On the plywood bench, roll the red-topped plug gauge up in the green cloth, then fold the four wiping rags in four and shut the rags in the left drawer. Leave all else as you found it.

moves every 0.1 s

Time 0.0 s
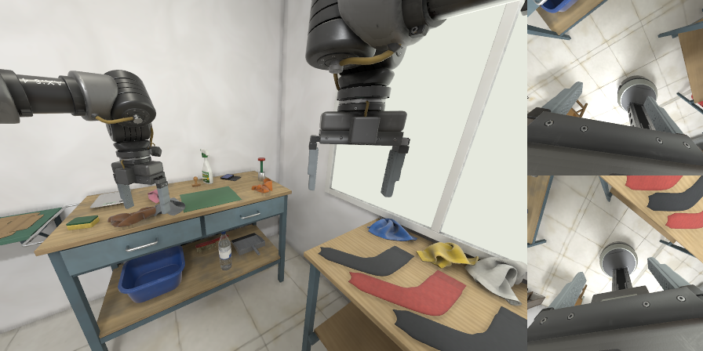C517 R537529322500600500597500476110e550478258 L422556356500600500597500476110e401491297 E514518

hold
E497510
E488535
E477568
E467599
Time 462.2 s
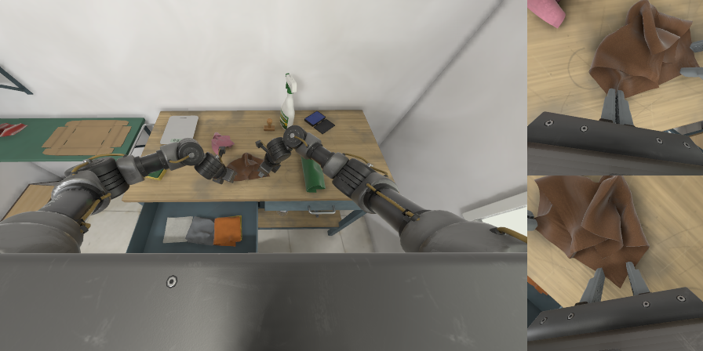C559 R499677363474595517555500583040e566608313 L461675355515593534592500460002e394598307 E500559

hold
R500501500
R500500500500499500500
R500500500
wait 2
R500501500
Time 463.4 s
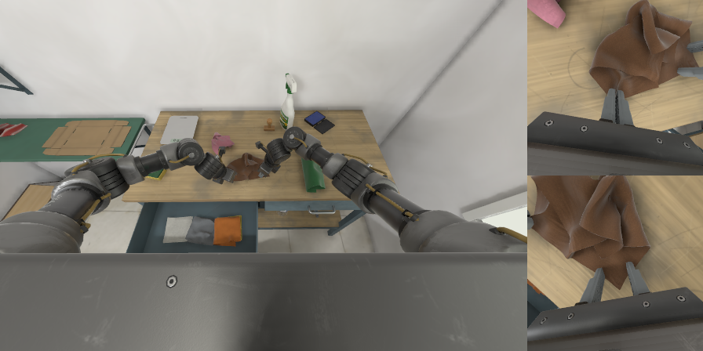C559 R499678364474595517555500584040e566608313 L461675355515593534592500460002e394598308 E500559

hold
hold
R500503500
hold
hold
R500503500500501500493
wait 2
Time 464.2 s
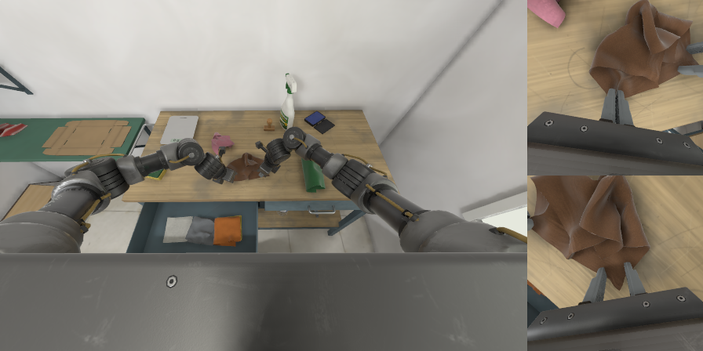C559 R499678364474595517555500583033e566608313 L461675355515593534592500460002e394598308 E500559

hold
R501503499500500500493
hold
R501504500
hold
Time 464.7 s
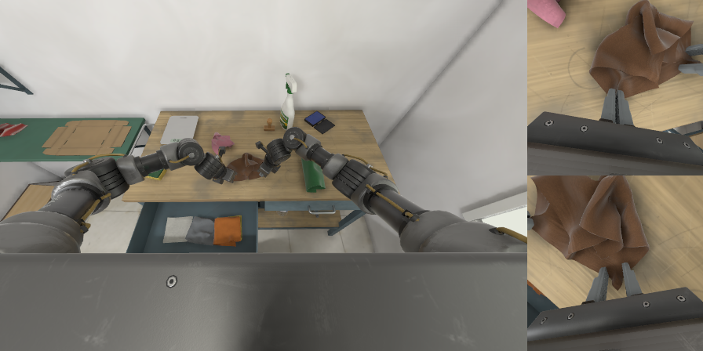C559 R499678364474595517555500583026e566608313 L461675355515593534592500460002e394598308 E500559

R501503500499500500493
hold
R500503500500500500497
R501503500500500500490
R501504499500500500496
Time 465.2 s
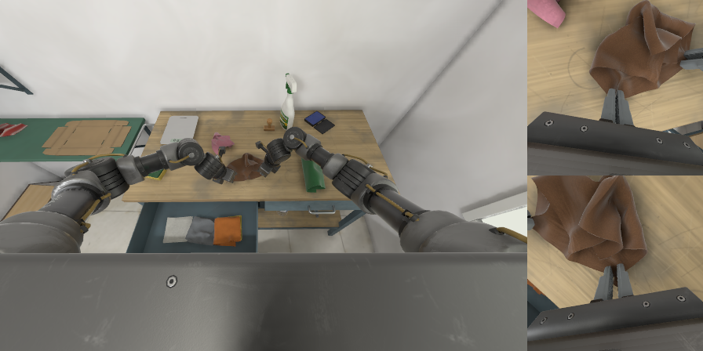C559 R499678364473595517555500584010e566608313 L461675355515593534592500460002e394598308 E500559

hold
R501503499500500499495
R501503500499500499494
R500504500499500500494
hold
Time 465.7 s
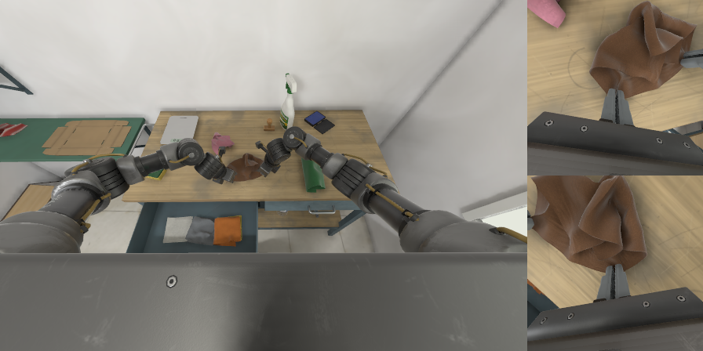C559 R499678364474595517555501584004e565608313 L461675355515593534592500460002e394598308 E500559

R501503499500500500495
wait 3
R501504500
hold
hold
R501501500 L500498501
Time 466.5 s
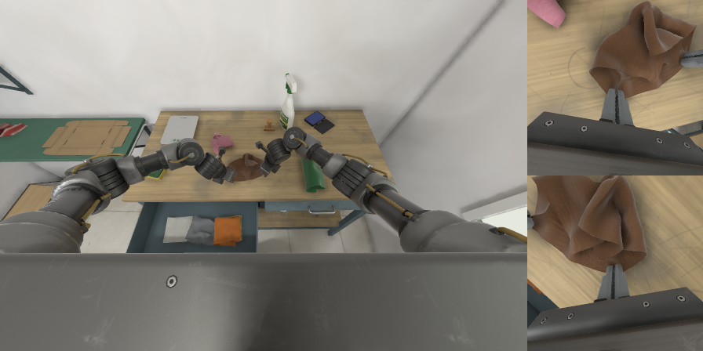C559 R499678364474595517555500584002e566608313 L461675355515593534592500460002e394598308 E500559

R501497500500501500500 L500496501499501500500
R501491500 L500492502499502501500
R500483499500501500500 L500487502499503501500
R501477499500502500500 L501482502499503501500
R501474498500502500500 L500479502498503501500
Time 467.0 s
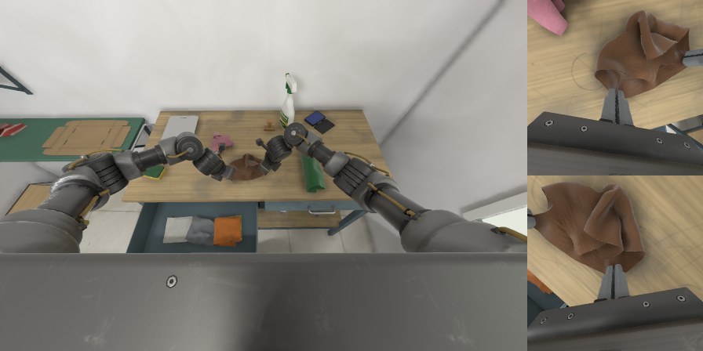C559 R500673363474595517556500583002e567607313 L461670355515593532590500457002e394595310 E500559

R501472498500503500500 L501477502498504501500
R500472498e503488509 L500476502498505501500
R500470497500503500500e505481513 L500474501498506501500e499476513
R501469496500503500500e507475517 L500472499498506501500e498468515
R501466495499504499500e508467521 L500468499498507501500e498461516
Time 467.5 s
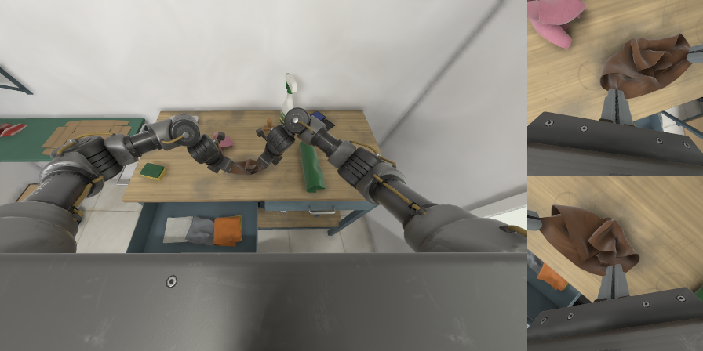C559 R500658362474595520560500580002e569600318 L461657356516595528586500449002e393585315 E500559

R502465493499504499500e510458524 L500466498498508501500e497458516
R502464492498504498500e509451524 L500464498498509501500e497454515
R503466490498504498500e508451521 L500465497498508501500e498453512
R502466490498503499500e505453517 L500465497499507501500e498453510
R502466489498503499500e504455514 L500465496499506501500e497460507
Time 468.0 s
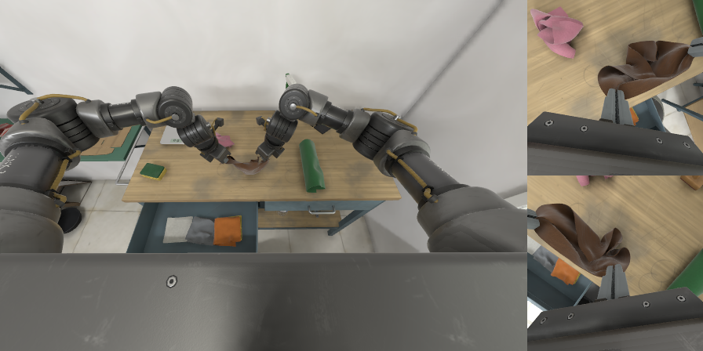C559 R501641358478595520566500576002e573578329 L461640355518595524578500438002e392563322 E500559

R502467489498503499500e502457512 L500466495499505501500e498465504
R501468489499503499500e502460509 L500468493498505501500e498465503
R500468488499502499500e501459507 L499469492499505501500e498467501
R500468487499502499500e500456506 L500469490499504501500e499467500
R500473488e500460504 L500473489499503500500e498469498
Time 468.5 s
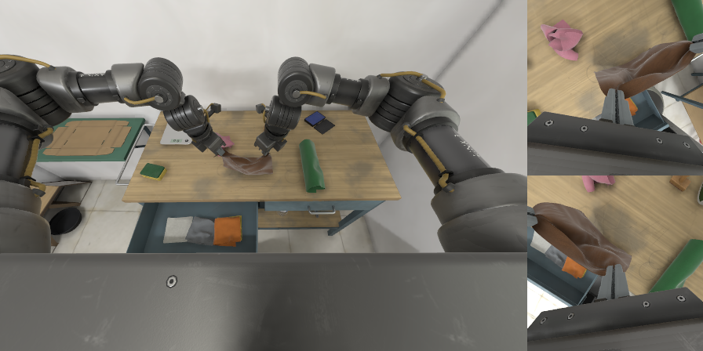C559 R501625352480596519569500572002e574557333 L461624351519596521573501432002e391546323 E500559

R500477489499501500500e500466502 L500477490499502500500e497473497
R500483492499501500500e500475501 L500484493e499485498
R500489495e500483500 L500490496
R500495498e500491500 L500495499
L500498500500501500500
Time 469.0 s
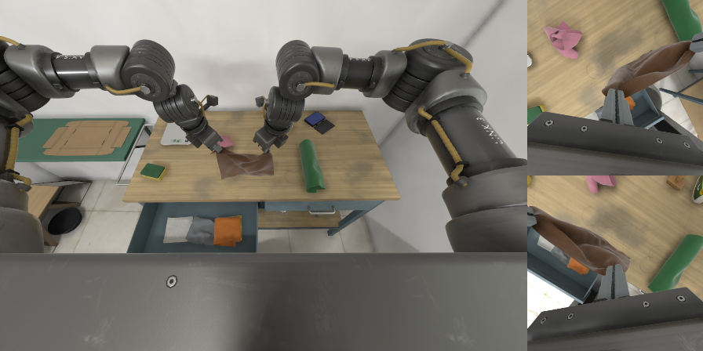C559 R501618349480596519570500571002e574546334 L461617348519596520572500431002e390538322 E500559

hold
hold
hold
hold
hold
